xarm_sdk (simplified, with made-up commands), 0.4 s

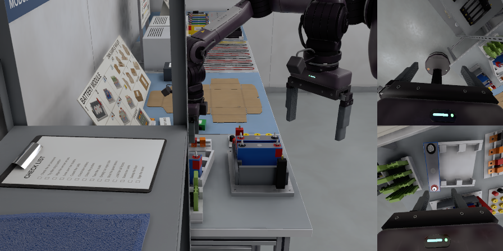R 395 -541 175, 0 1 -100, -77 -64 0, 56. L 512 -5 438, 0 0 -100, 0 -100 0, 110. Base. Camera 1227 492 829, -56 -71 -42, -78 62 -2
right.set_servo_cartesian([394.7, -540.6, 175.1, -179.8, 0.6, -50.1])
right.set_gripper_position(432)
left.set_servo_cartesian([512.1, -4.7, 437.7, -179.9, 0.0, -0.1])
left.set_gripper_position(850)
base.move(0.0, 0.0, 0.0)

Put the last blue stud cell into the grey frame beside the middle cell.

right.set_servo_cartesian([439.7, -565.7, 175.2, -179.9, 0.1, -52.4])
left.set_servo_cartesian([512.9, -5.1, 437.4, -179.9, 0.1, 0.0])
base.move(0.0, 0.1, 0.0)
